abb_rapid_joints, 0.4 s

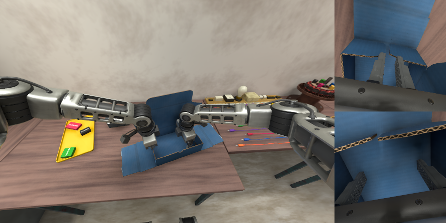R joints 68 30 -97 90 71 -73 -41, 433 -120 15, 0 0 -100, -97 -25 0, 96. L joints 87 21 -113 103 76 -64 10, 397 42 73, 10 -5 -99, 97 24 8, 20. Torso joints 440. Base. Camera 117 -7 538, 72 -6 -69, -9 -100 0
T_ROB_R: MoveAbsJ [68.5,30.3,-97.0,89.5,70.8,-72.8,-41.0], vmax, fine, tool0;
T_ROB_R: g_MoveTo 96.1;
T_ROB_L: MoveAbsJ [87.4,21.3,-113.3,103.0,76.2,-63.6,9.8], vmax, fine, tool0;
T_ROB_L: g_MoveTo 19.6;
Set_torso [440.3];
Set_base [0.0,0.0,0.0];

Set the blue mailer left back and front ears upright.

T_ROB_R: MoveAbsJ [67.6,29.9,-97.5,88.6,70.3,-71.7,-41.3], vmax, fine, tool0;
T_ROB_R: g_MoveTo 96.3;
T_ROB_L: MoveAbsJ [86.4,20.5,-114.5,102.1,73.9,-63.0,10.7], vmax, fine, tool0;
T_ROB_L: g_MoveTo 22.4;
Set_torso [438.1];
